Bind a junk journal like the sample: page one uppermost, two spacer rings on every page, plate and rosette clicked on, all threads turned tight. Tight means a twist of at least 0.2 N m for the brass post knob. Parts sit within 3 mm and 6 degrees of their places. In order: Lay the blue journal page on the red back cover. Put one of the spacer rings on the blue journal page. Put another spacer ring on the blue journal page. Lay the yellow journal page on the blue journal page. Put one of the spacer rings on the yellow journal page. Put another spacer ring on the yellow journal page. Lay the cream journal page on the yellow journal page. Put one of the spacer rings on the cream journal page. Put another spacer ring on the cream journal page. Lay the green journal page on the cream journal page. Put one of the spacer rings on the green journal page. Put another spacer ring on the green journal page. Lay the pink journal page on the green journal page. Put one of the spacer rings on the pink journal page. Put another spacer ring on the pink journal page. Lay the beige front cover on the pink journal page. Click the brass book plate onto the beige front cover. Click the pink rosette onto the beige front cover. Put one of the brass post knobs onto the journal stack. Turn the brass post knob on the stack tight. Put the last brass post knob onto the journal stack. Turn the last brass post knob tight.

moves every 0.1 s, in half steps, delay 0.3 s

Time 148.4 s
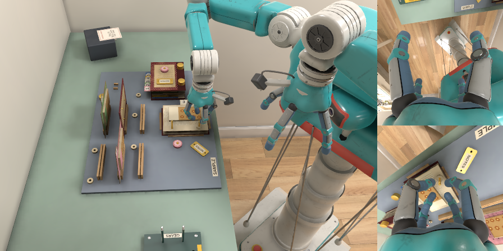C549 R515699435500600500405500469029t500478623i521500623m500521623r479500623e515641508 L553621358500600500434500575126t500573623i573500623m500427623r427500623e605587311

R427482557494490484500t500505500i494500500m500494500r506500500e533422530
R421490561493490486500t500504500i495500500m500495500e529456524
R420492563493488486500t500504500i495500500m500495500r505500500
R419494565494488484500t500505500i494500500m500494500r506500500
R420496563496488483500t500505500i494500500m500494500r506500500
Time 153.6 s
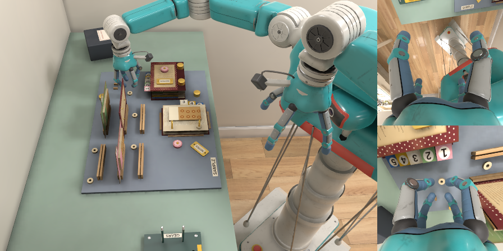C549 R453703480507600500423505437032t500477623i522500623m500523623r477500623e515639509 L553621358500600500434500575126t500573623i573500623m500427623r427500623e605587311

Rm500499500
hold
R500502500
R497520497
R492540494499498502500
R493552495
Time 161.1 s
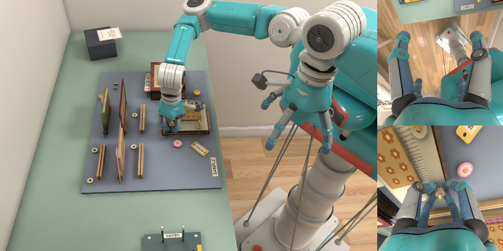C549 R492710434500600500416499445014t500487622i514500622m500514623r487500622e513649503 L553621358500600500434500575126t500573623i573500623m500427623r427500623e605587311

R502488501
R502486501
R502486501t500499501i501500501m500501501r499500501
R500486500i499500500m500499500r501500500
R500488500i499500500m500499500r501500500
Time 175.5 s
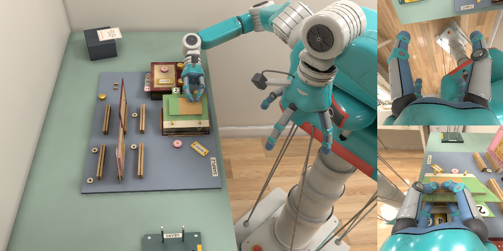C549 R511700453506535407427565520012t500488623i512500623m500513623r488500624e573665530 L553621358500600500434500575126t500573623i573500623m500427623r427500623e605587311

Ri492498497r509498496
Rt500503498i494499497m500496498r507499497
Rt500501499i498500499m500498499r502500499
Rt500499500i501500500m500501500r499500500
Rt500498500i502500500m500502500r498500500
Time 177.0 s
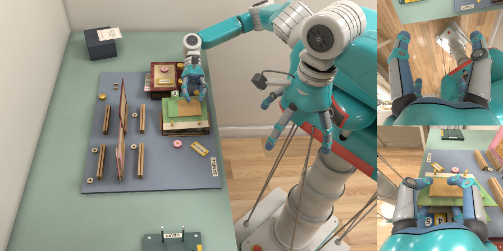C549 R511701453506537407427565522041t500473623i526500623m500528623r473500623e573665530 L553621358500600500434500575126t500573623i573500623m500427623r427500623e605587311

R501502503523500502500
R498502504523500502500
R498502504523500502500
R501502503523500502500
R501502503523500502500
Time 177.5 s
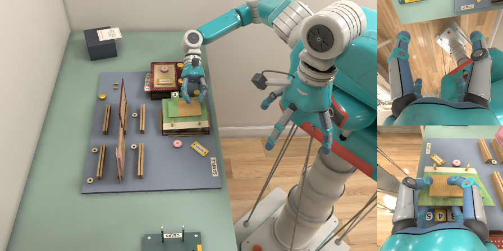C549 R511702453505552415427560532042t500473623i526500623m500528623r473500623e570658533 L553621358500600500434500575126t500573623i573500623m500427623r427500623e605587311

R499502502525502502500
R499500502525502502500
R499500506524500500500e475466502
R500502511524500500500e483484499
R500500515523500502500e492494499
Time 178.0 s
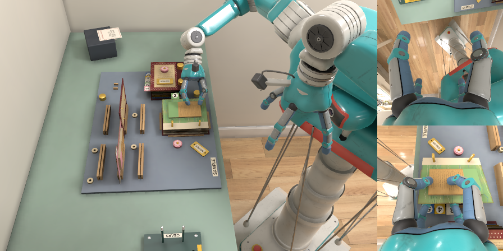C549 R511704454504570429426550545042t500473623i526500623m500528623r473500623e564647535 L553621358500600500434500575126t500573623i573500623m500427623r427500623e605587311

R500498520523500502500m500499500e495500498
R500498520520500500500e496502498
R500500515515500500500e496502498
R499498508510500502500
R501496503504500502500
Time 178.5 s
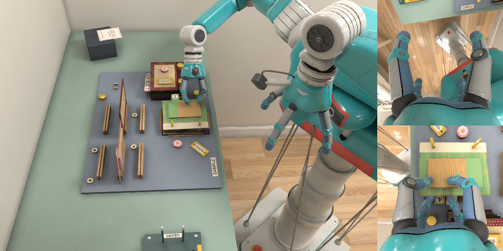C549 R510705458504584445426539555041t500473623i526500623m500528623r473500623e561643535 L553621358500600500434500575126t500573623i573500623m500427623r427500623e605587311

hold
R500498500
R498496499t500504500i496500500m500496500r504500500
R495478496t500505500i495500500m500495500r505500500e499510497
R486458492503498499500m500495500e489514495
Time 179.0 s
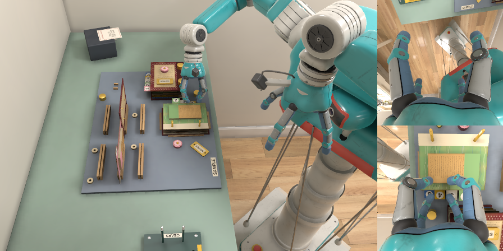C549 R510705460503587450426535557041t500473623i526500623m500527623r473500623e560642535 L553621358500600500434500575126t500573623i573500623m500427623r427500623e605587311

R458452477508494501500t500504499i494500498m500494498r506500498
R426458459514492504500t500511495i484500493m500484493r516500493
R411462448516490503500t500503499i495500498m500495498r505500498
R411462448516488503500t500506497i491500496m500490496r509500496
R423464457514490504500t500495503i508500504m500508504r492500504
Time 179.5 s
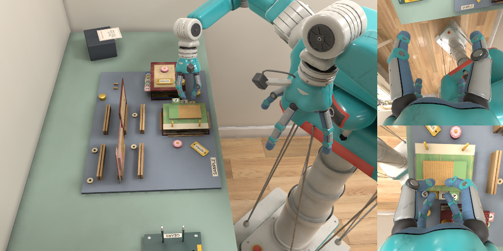C549 R501697455504590456423531556024t500481622i518500621m500518621r482500621e548641532 L553621358500600500434500575126t500573623i573500623m500427623r427500623e605587311

R434468462514492504500
R441472465512492503500
R444474469509494504500
R449476473509494504500t500499500e455516458
R451478472510494502500e455538458
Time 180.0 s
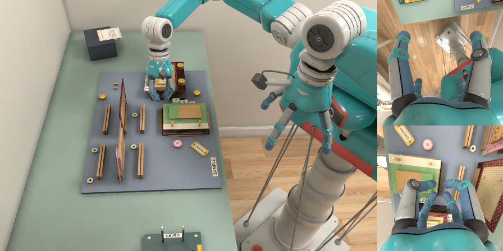C549 R482689445505595468418522553025t500480623i519500622m500519622r481500622e526629520 L553621358500600500434500575126t500573623i573500623m500427623r427500623e605587311

R445478467510492502500e452548446
R434472460512492503500
R426466454514490504500
R419464451515490505500
R413462449515488505500
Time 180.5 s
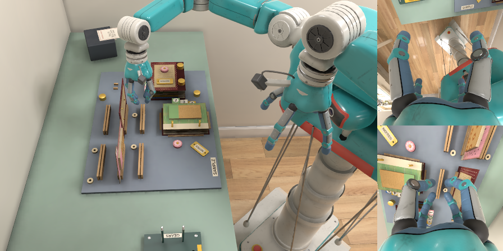C549 R467684438504597478414515550029t500479623i521500623m500521623r479500623e513632507 L553621358500600500434500575126t500573623i573500623m500427623r427500623e605587311

R411460448518488504500
R417472450517490505500
R430506456515490505500
R446546470511492505500
R470576484
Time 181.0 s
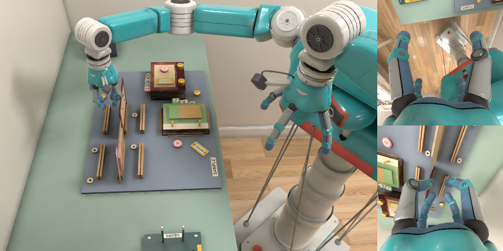C549 R443675425503600493410505543029t500479623i521500623m500521623r479500623e497637478 L553621358500600500434500575126t500573623i573500623m500427623r427500623e605587311

R490586498501500503500
R501572503
R501548503
R502522501
hold
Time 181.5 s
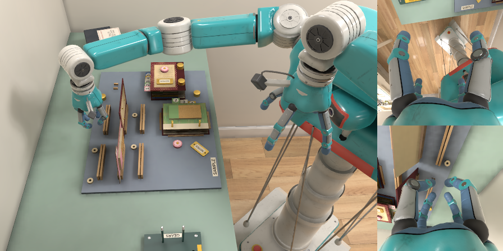C549 R434691420501600500408501539029t500479623i521500623m500521623r479500623e494640458 L553621358500600500434500575126t500573623i573500623m500427623r427500623e605587311

hold
hold
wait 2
B500500507
B500500522
R501498498 B500500541
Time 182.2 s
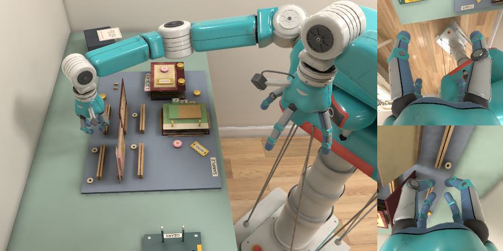C549 R434695420500600500408500539029t500479623i521500623m500521623r479500623e495643458 L553621358500600500434500575126t500573623i573500623m500427623r427500623e605587311

R502496495 B500501553
L502498496 B500503554
B500504546
B500506529
R500498504
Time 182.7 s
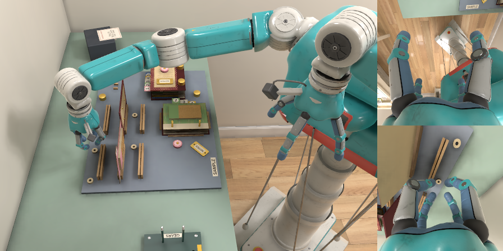C549 R433695401500600500405500530029t500479623i521500623m500521623r479500623e490643445 L558621352500600500427500568126t500573623i573500623m500427623r427500623e614587310

R501496507 L501496507
L501496507
hold
hold
hold
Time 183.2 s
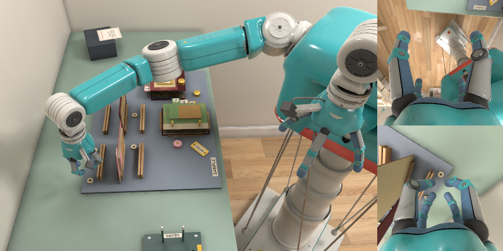C549 R433695384500600500402500521029t500479623i521500623m500521623r479500623e486643434 L562621347500600500421500561126t500573623i573500623m500427623r427500623e622587310

hold
R503512503 B500500500
R503526503
R503532503
R502524505
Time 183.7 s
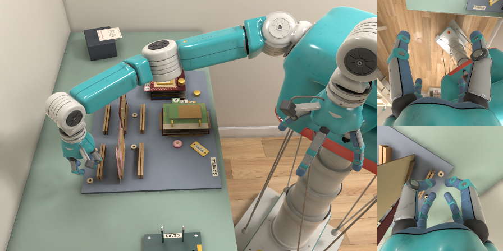C549 R433695384500600500402500521029t500479623i521500623m500521623r479500623e486643434 L562621347500600500421500561126t500573623i573500623m500427623r427500623e622587310

R505514504
hold
hold
hold
R496516500499500502500
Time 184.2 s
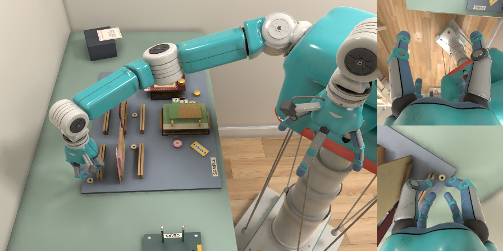C549 R434702385500600500402500521029t500479623i521500623m500521623r479500623e487647434 L562621347500600500421500561126t500573623i573500623m500427623r427500623e622587310

R492538499
R494552499
R496550500
R499540502
R502526501
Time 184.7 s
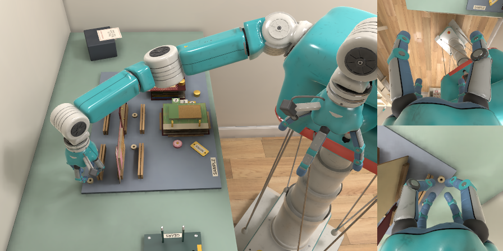C549 R433706385500600500402500521029t500479623i521500623m500521623r479500623e487648433 L562621347500600500421500561126t500573623i573500623m500427623r427500623e622587310

hold
R504504502
hold
Ri501500500
Rt500504500i497500500m500496500r504500500
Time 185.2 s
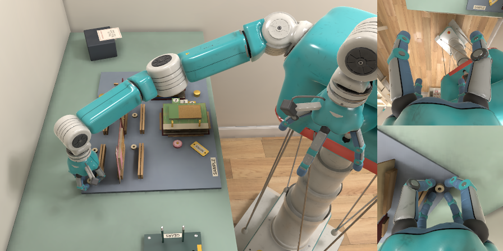C549 R432715385499600500402499521029t500479623i521500623m500521623r479500623e489652429 L562621347500600500421500561126t500573623i573500623m500427623r427500623e622587310

Ri496500500
Rt500505500m500495500r505500500
Rt500505500i496500500m500495500r505500500
Ri496500500m500496500r505500500
Rt500504500i496500500m500496500r505500500
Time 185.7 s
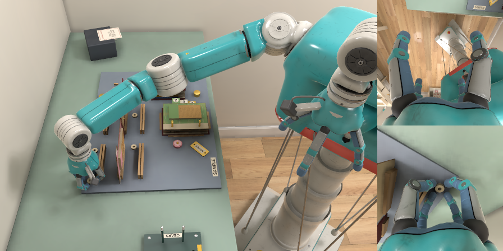C549 R432715385499600500402499521024t500482623i519500623m500519623r481500623e489652429 L562621347500600500421500561126t500573623i573500623m500427623r427500623e622587310

Ri495500500m500498500r505500500
Rt500501499i499500499r501500499
Ri499500499r501500499
Rm500498499
hold
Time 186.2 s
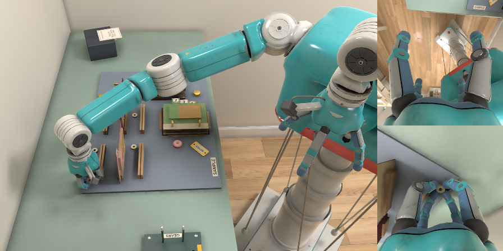C549 R432715385499600499402499521016t500486623i515500623m500515623r486500623e489652429 L562621347500600500421500561126t500573623i573500623m500427623r427500623e622587310

Rt500501500
Rm500499500
R502502501
R502484501
R502462501
R501432503m500498499
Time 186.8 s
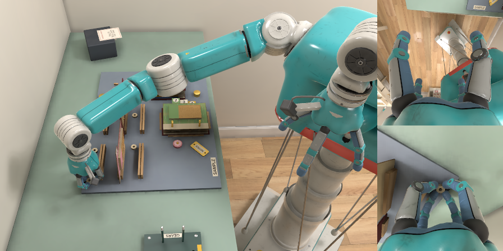C549 R432715385499600499402499521016t500486623i515500623m500515623r486500623e489652429 L562621347500600500421500561126t500573623i573500623m500427623r427500623e622587310

R502410501
R502396501
R500392500
R500390500
R504392502e493446506
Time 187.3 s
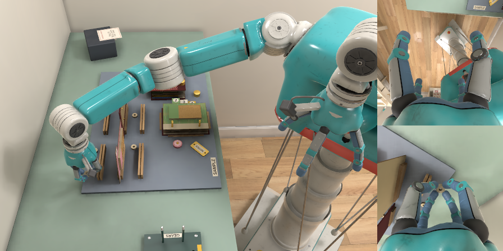C549 R432703385499600500402499521016t500486623i515500623m500515623r486500623e487647433 L562621347500600500421500561126t500573623i573500623m500427623r427500623e622587310

R518398508500498500500
R535414515500494500500
R559460526500490500500
R581504535500486500500
R590526539500484500500e505510598
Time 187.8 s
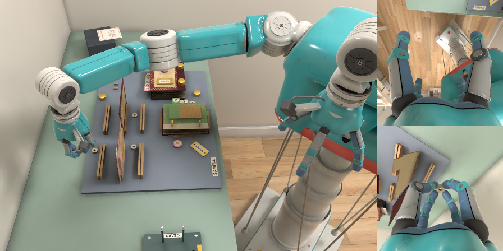C549 R434675385499600500402499520016t500486623i515500623m500515623r486500623e484634436 L562621347500600500421500561126t500573623i573500623m500427623r427500623e622587310

R592532540498484499500e509494594
R592536538499484497500e513492584
R592536538501484498500e515496570
R592536538500484500500
R591534538498484499500
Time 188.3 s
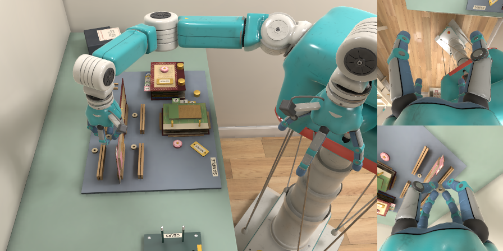C549 R454675394499600500400499508016t500486623i515500623m500515623r486500623e485635458 L562621347500600500421500561126t500573623i573500623m500427623r427500623e622587310

R592536538498484499500
R591534538500484500500
R591534538500484500500e518496539
R591534536500484500500e516496533
R589536537501486498500e513488530
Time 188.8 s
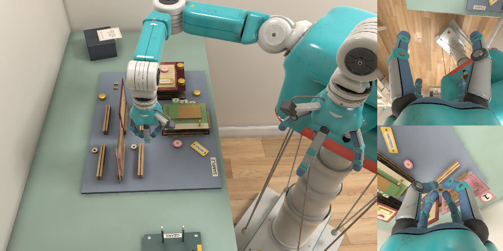C549 R479685404499600500400499493016t500486623i515500623m500515623r486500623e490632476 L562621347500600500421500561126t500573623i573500623m500427623r427500623e622587310

R581532534501486498500e510490522
R565524526500488500500e506498516
R546516520500492500500e503502508
R524508510e503504503
Re500504500
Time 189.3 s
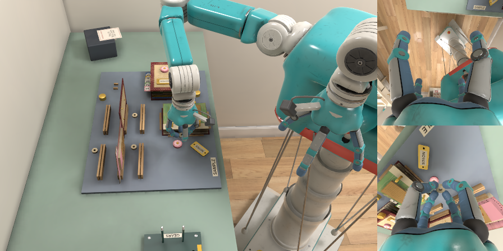C549 R503695414500600500402500479016t500486623i515500623m500515623r486500623e494630484 L562621347500600500421500561126t500573623i573500623m500427623r427500623e622588310

hold
hold
hold
hold
B500500495
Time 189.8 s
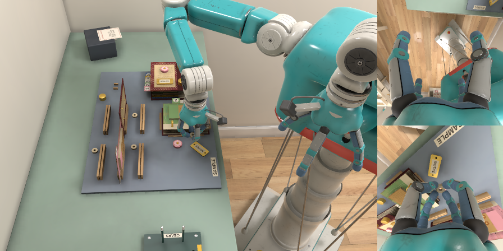C549 R509698416500600500403500475016t500486623i515500623m500515623r486500623e495630486 L562621347500600500421500561126t500573623i573500623m500427623r427500623e622588310

B500500482
R501498503 L501498503 B500500463
B500499448
R502498505 B500497445
R500498500 L498498499 B501496449
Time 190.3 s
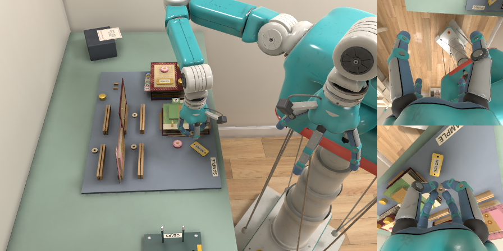C549 R510698419500600500402500479016t500486623i515500623m500515623r486500623e496630488 L560621348500600500423500564126t500573623i573500623m500427623r427500623e620587310

B501495462
B500494481
hold
R503496499 L504498500
hold
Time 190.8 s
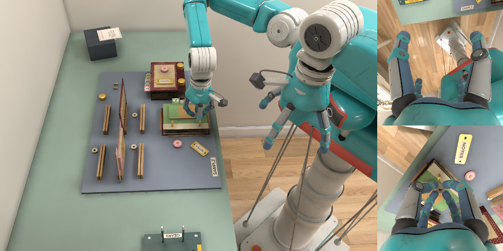C549 R514698437500600500400500495016t500486623i515500623m500515623r486500623e513629507 L552621359500600500435500576126t500573623i573500623m500427623r427500623e604587311

R500498500
hold
hold
hold
R509508495 B500500500
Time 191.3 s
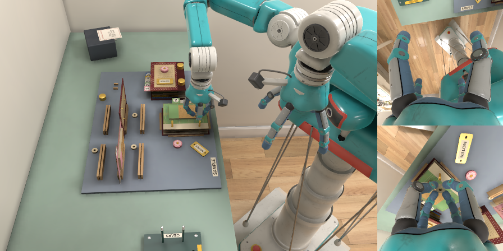C549 R514698437500600500400500495016t500486623i515500623m500515623r486500623e513630508 L552621359500600500435500576126t500573623i573500623m500427623r427500623e603587311

R515518491
R512520492
R507518499
R504520502
R502526501
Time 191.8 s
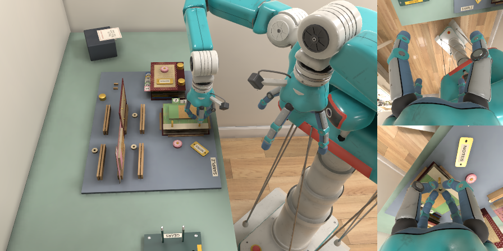C549 R515701436500600500400500495016t500486623i515500623m500515623r486500623e512633507 L552621358500600500435500576126t500573623i573500623m500427623r427500623e603587311

R502526501
R501522503
R501512503
hold
hold
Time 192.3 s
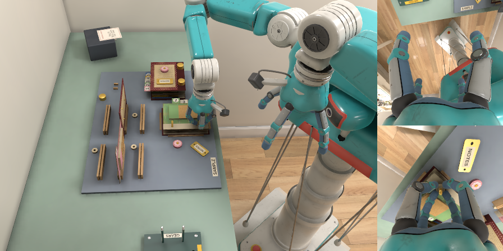C549 R516707436500600500400500495016t500486623i515500623m500515623r486500623e513639507 L552621359500600500435500576126t500573623i573500623m500427623r427500623e603587311

Rm500499500r501500500
R500500500i499500500r501500500
R500498500t500499500i501500500m500501500r499500500
R502494501t500497500i502500500m500502500r498500500
R500480500t500496500i504500500m500504500r496500500
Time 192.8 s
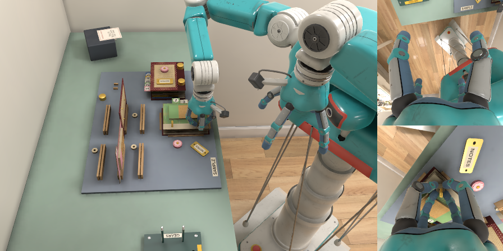C549 R516708436500600500400500495016t500486623i515500623m500515623r486500623e513640507 L552621359500600500435500576126t500573623i573500623m500427623r427500623e603587311

R500464500t500495500i505500500m500505500r495500500
R502456501t500495500r495500500
R502456501
R500472500
hold
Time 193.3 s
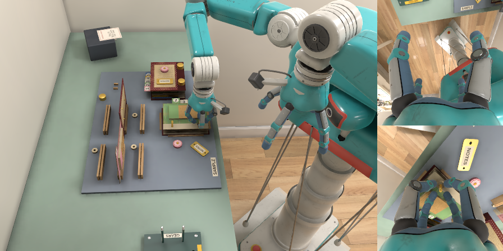C549 R516702436500600500400500495026t500481623i520500623m500520623r481500623e513636507 L552621359500600500435500576126t500573623i573500623m500427623r427500623e603587311

Rr499500500
R502498501
R502496501t500504500i496500500m500496500r504500500
R492484503500502500500t500505500i495500500m500495500r505500500
R479474508499506502500t500505500m500495500
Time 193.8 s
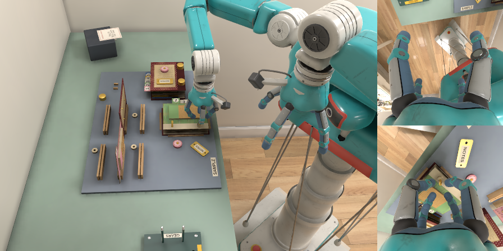C549 R516699436500600500400500495029t500479623i521500623m500521623r479500623e512633507 L552621359500600500435500576126t500573623i573500623m500427623r427500623e603587311

R452482516498514504500t500505500i495500500m500494500r505500500
R429498523496520505500t500505500i495500500m500494500r505500500
R412506527496524505500t500505500i495500500m500494500r505500500
R408508530498524505500t500505500i495500500m500494500r505500500
R408508530497524507500t500505500i495500500m500494500r505500500
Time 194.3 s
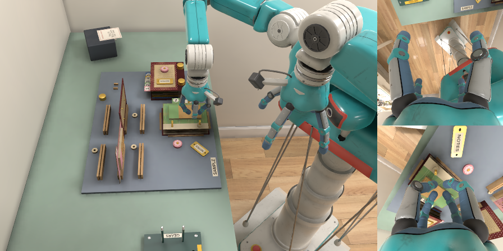C549 R509696438498600499400498502017t500485623i516500623m500515624r484500623e514628508 L552621359500600500435500576126t500573623i573500623m500427623r427500623e603587311

R408508530495526507500t500505500i495500500m500494500r506500500
R408508531495526507500t500505500i494500500m500494500r506500500
R408508530497524507500t500505500i494500500m500495499r506500500
R414508528498524505500t500502499i496500498m500495498r504500498
R422508524498522505500t500506497i491500495m500490495r509500495
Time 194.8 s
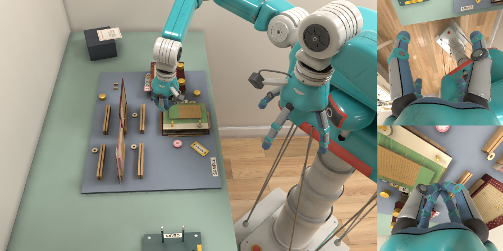C549 R484699445493600496404494526002t500492623i509500624m500508624r491500624e516624510 L552621359500600500435500576126t500573623i573500623m500427623r427500623e603587311

R439506519498518505500i491500495r510500495
R459504515498512504500t500506497r509500496
R479500508499506502500
hold
hold
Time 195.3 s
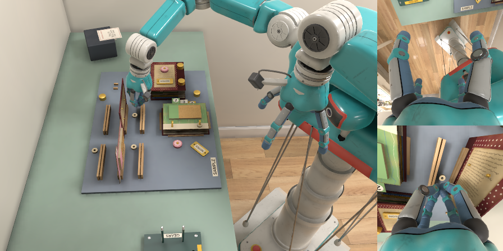C549 R463701451488599496411491544000t500494624i508500624m500506625r492500624e514631509 L552621359500600500435500576126t500573623i573500623m500427623r427500623e603587311

hold
R499518497
R498540495499500502500i492500496
R497550497
R500546500
R502534501m500492495
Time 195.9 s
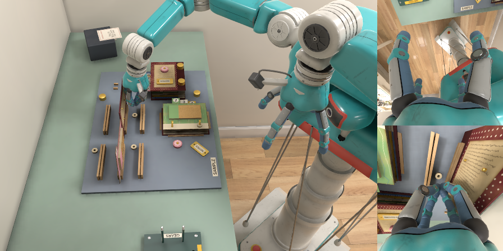C549 R461703452487599496411490545000t500494624i508500624m500506625r492500625e513633508 L552621359500600500435500576126t500573623i573500623m500427623r427500623e603587311

R502522501t500505497
R502510501r508500495
Rm500492496r507500496
hold
Rt500507496i489500494m500488494r511500495
